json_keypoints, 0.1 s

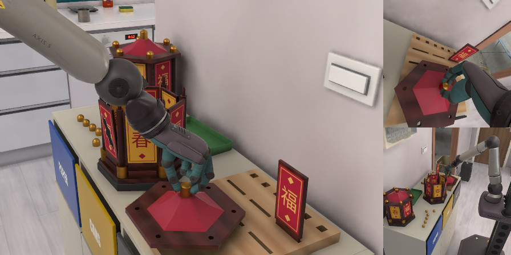R 515 -238 1012, 0 1 -100, 89 -46 -1, 14, tips 15 31 124, 24 59 125, 7 60 125, -10 43 56, -22 42 51. Base. Camera 155 -830 1450, 48 77 -42, 85 -52 2
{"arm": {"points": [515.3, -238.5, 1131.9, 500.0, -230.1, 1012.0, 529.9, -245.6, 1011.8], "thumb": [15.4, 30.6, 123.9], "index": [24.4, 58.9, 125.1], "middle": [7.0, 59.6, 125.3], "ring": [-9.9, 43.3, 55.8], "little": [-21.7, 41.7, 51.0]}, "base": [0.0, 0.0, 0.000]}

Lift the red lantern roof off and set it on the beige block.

{"arm": {"points": [515.3, -238.5, 1111.6, 506.0, -233.4, 991.6, 524.1, -242.8, 991.6], "thumb": [16.5, 47.9, 117.9], "index": [22.3, 50.5, 121.7], "middle": [5.9, 48.6, 119.9], "ring": [-10.1, 42.8, 55.9], "little": [-21.1, 40.9, 51.6]}}
